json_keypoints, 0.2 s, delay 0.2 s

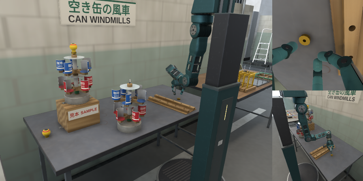R 388 -164 69, 21 -14 -97, 56 83 0, 30, tips 0 -52 153, 8 4 153, -8 5 153. Base. Camera -748 1094 643, 76 -56 -32, -58 -81 2
{"arm": {"points": [363.0, -147.0, 185.4, 373.8, -184.6, 69.2, 402.2, -142.9, 69.3], "thumb": [0.0, -52.3, 152.7], "index": [7.7, 4.4, 152.8], "middle": [-8.2, 4.7, 152.9]}, "base": [0.0, 0.0, 0.000]}

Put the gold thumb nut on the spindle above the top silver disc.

{"arm": {"points": [358.2, -159.3, 182.3, 372.1, -205.6, 69.7, 405.2, -168.1, 69.5], "thumb": [0.0, -52.5, 152.7], "index": [7.1, 3.6, 152.6], "middle": [-8.0, 4.6, 153.3]}, "base": [-0.3, 0.0, 0.000]}
